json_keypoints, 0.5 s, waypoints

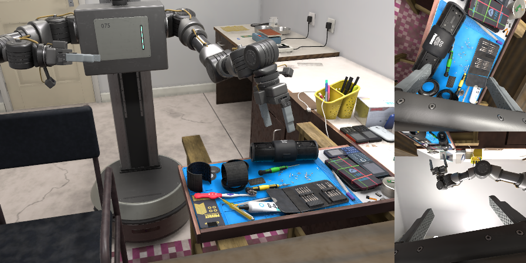R 536 -84 334, 9 99 -11, -97 6 -25, 110. L 764 429 159, 25 22 -94, 94 17 29, 110. Camera 1620 48 611, -88 15 -46, 18 98 -3
{"right": {"points": [526.1, -202.6, 346.6, 599.3, -87.5, 349.9, 473.7, -80.1, 317.3]}, "left": {"points": [734.5, 402.4, 272.6, 825.4, 439.8, 177.9, 702.9, 417.6, 140.7]}}

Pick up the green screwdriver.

{"right": {"points": [525.9, -202.7, 346.6, 599.1, -87.6, 349.9, 473.5, -80.2, 317.3]}, "left": {"points": [736.1, 390.5, 259.8, 823.2, 419.7, 158.8, 697.6, 402.9, 129.4]}}
